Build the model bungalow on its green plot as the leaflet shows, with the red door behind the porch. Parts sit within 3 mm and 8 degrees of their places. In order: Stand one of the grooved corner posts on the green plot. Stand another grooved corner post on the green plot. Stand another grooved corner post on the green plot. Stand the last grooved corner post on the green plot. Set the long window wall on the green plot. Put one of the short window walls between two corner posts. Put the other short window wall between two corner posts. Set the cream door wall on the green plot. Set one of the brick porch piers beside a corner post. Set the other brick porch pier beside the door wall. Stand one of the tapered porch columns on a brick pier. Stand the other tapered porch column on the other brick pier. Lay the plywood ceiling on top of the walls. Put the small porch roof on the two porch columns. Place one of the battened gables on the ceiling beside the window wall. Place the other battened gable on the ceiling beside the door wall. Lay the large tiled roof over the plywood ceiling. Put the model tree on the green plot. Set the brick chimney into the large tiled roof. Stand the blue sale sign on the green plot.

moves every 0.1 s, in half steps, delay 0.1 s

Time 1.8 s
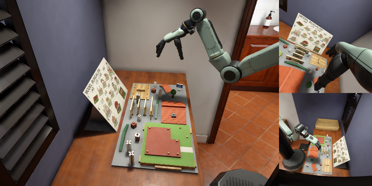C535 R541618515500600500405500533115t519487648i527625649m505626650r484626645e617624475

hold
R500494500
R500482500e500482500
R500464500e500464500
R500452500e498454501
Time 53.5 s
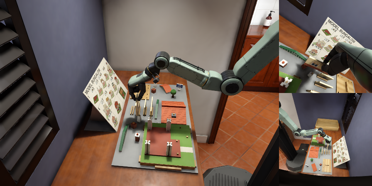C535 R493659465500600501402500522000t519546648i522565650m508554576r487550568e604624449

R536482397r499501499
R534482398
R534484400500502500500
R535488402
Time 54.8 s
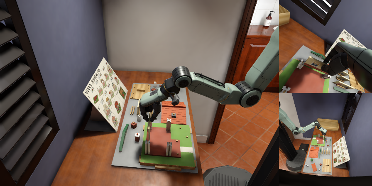C535 R508657423500600500403500523000t519546648i522565650m508554575r486551567e618630433

hold
hold
R500500500501502502500
R500502500502506508500
R499504498503508510500
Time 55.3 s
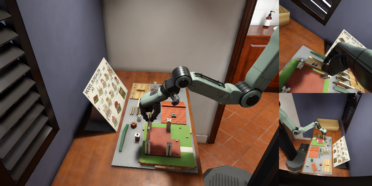C535 R508657423499600500403499524000t519546648i522565650m508554575r486551567e618630433

R499506498
R500508500
R501508502t503513496
R501508502
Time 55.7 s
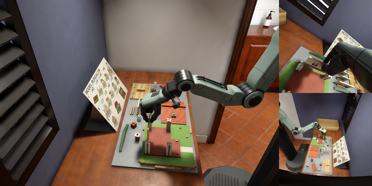C535 R507658423495600502404495527000t519546648i522565650m508554575r486551567e620631433

R500508500
R502508499
R502508499
R500506500
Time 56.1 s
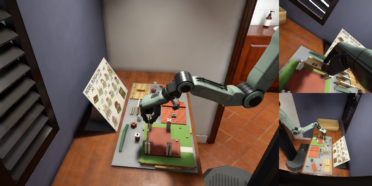C535 R507660423495600502404495527000t519546648i522565650m508554575r486551567e621631433

hold
hold
hold
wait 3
R500514500
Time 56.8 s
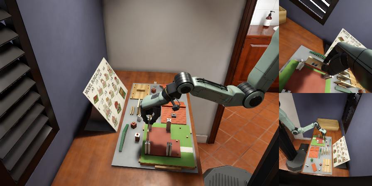C535 R507661423495600502404495527000t519546648i522565650m508554575r486551567e621632433

R500528500502498499500
R500534500
R500534500
R500536500
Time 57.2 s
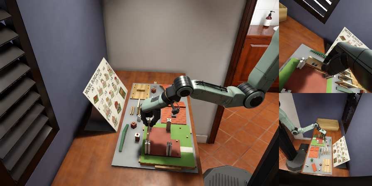C535 R507666423495600502404495526000t519546648i522565650m508554575r486551567e622632433

R500534500
R500530500
R502526499
R500520500500500500500
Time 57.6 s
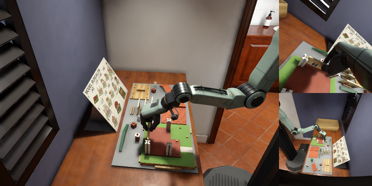C535 R507674423496600502404495526000t519546648i522565650m508554575r486551567e624632434

R500514500
R500506500
hold
hold
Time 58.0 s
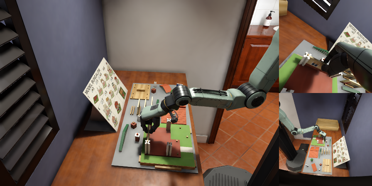C535 R507677423495600502404495526000t519546648i522565650m508554575r486551567e624632434

hold
hold
R500500500t502507498i501493498
R500498500t501500500i500499500
Rt500499500i500501500
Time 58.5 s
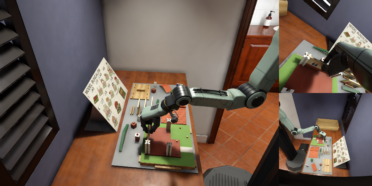C535 R507677423496600502404495526000t519546648i522566650m508554575r486551567e624632434

Rt500499500
Rt500499500i500501500
hold
Rt500495500i499505500m500500501r500500501
Rt500494500i499507500m500500502r500498506
Rm500500507r501497508
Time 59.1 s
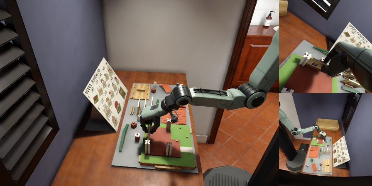C535 R507676423496600502404495526001t519542648i522569650m508554576r486551568e624632434

Rm500499506r501497508
R500496500m500498509r501499507
R500480500
R501464504i500501500m499499506
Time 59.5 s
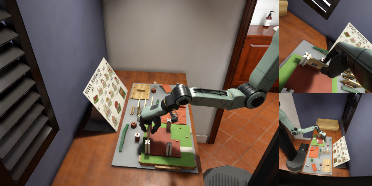C535 R507676423496600502404495526007t519538648i521575650m508553585r487548578e624632434

R499456525
R497456551499498498500m500500502r500500501
R497464574
R496474591499498496500
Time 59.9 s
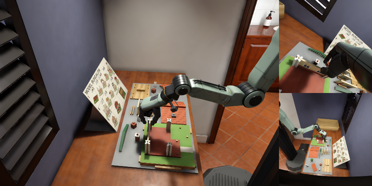C535 R507666431496600502403495526007t519538648i521576650m508552589r487548579e623632435

R496490597m500500501
R495504600499498498500
R496516597499496498500
R496520597501498498500
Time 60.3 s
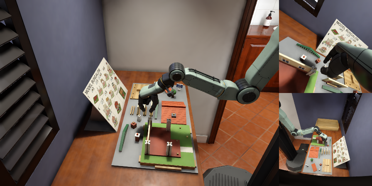C535 R506665453498600501403498524007t519538648i521576650m508552590r487548580e621631441

R496522597501498498500
R495520595499498498500
R496518589499498498500
R498518578
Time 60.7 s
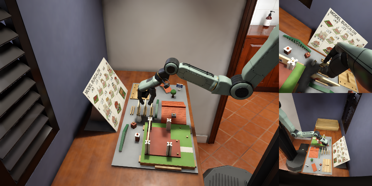C535 R505670474500600500402500522007t519538648i521576650m508552590r487548580e617630448

R498512563
R499510546500500500500
R499504523
R500500506502500499500
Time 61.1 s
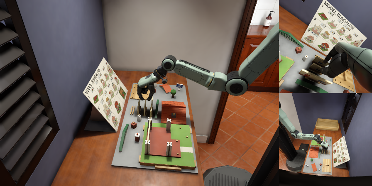C535 R505673486501600499402501521007t519538648i521576650m508552590r487548580e614628453

hold
hold
hold
hold
hold
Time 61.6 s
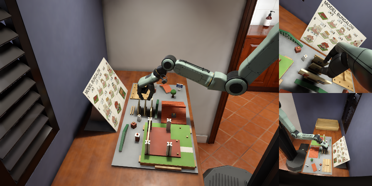C535 R505673487501600500402501521007t519538648i521576650m508552590r487548580e614628454

R498522501
R499542502500498500500
R499548502
R498544501t500501500i500497500
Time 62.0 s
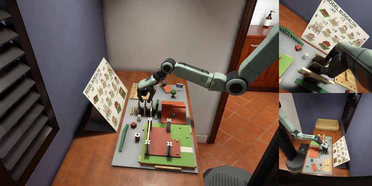C535 R505678487501600500402501520007t519538648i521576650m508552590r487548580e614628454

R500528500t500504500i500494500
R500512500
Rt500504500i501494500
Rt500504500i501494500
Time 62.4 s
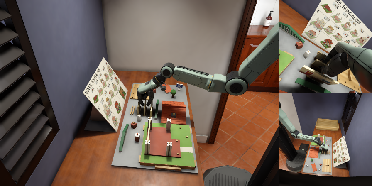C535 R505684487501600500402501520001t519541648i521570651m508552590r487548580e614628454

Rt500504500i501494500
Rt500504500i500494499
Rt500501500i500496499
Rt501507498i501491497m500500498r500500498
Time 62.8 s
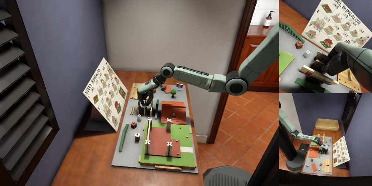C535 R504684487501600500402501520000t519543649i522565651m508552590r487548580e614628454

Rt502513495i503486495m500499496r500500496
Rt502516494i503485494
Rt502516495i503484494m500500496r500500496
Rm500500496r500500497
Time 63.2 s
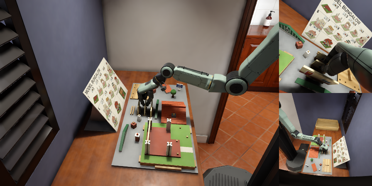C535 R504684487501600500402501520000t520545648i523564650m508551586r487548576e615628454

R502496499t501515495m500500496r500500497
R502478499m500500496r500500497
R501458498m500500496r500501497
R501440489500494500500
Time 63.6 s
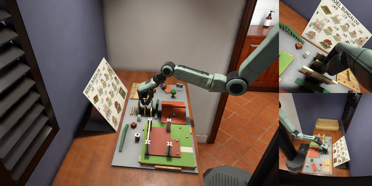C535 R505681487501600501402501520000t520545648i523564651m508552581r487548572e615628454

R503430476498488501500t502514495i502483494m500501497r500501497
R506428452498476501500
R511430432500466500500
R512438421500462500500t503515495m500501498r499502499
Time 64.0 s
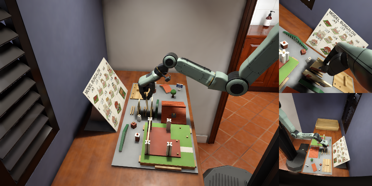C535 R506666479500600500400500507000t519545648i522564651m508553578r487550569e615628453

R512448421498462501500
R512458421498462501500
R512466423498460501500
R512474421498460501500
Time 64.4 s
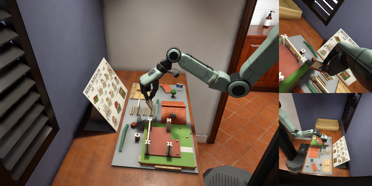C535 R509655462498600501402498479000t519545648i522564651m508553576r486551568e615629450

R510480422498462501500
R510486422496462499500
R512488423496460501500
R512492423498460501500
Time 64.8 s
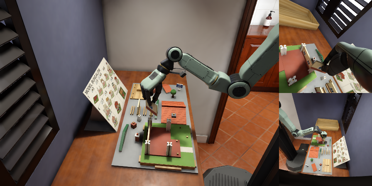C535 R511651445498600499413497451000t519545648i522564651m508553576r486551568e614629448

R512496421498462501500
R510498422496462501500
R510500424496462499500
R512500423498462499500
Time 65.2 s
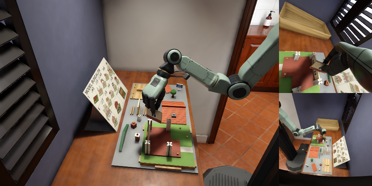C535 R513650428497600498431496428000t519545648i522564651m508553576r486551568e611628445

R512500423498462501500
R512498423496462501500
R511500426496464501500
R509510434498468501500
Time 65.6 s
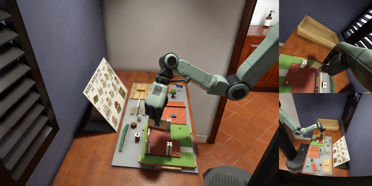C535 R516650411497600496454495411000t519545648i522564651m508553576r486551568e607626441

R506520450498474501500
R504530472498486499500t505515495i503485494m500501500r500500499
R502532491
R502522501498500501500
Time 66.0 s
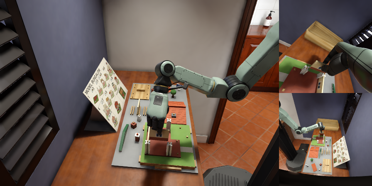C535 R517655401499600495469495405000t519545648i523564651m508554576r486551568e605625438

R501506502
hold
hold
hold
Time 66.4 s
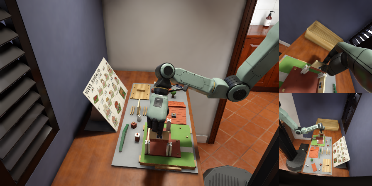C535 R517657402498600494468494405000t520545648i523564651m508554576r486551567e606625438

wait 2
R501500502
R499502502498498501500
R497506503496498499500
R499508502
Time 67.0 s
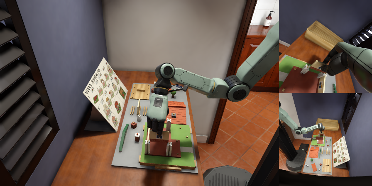C535 R517657402498600493469493405000t520545648i523564651m508554576r486551567e606625438

R501508502
R502508499
R502508499
R500508500
